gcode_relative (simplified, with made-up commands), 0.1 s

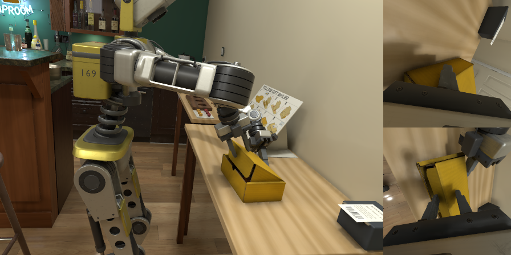R 441 -66 122, 45 8 -89, 88 17 45, 40. L 554 -25 54, 13 -75 -65, 12 -63 76, 0. Base. Camera 200 -930 480, 7 95 -32, 99 -4 11

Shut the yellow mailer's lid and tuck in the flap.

T1 G91 G1 X-3.3 Y-0.5 Z-6.7 A0.5 B-2.9 C-0.2 S39.5
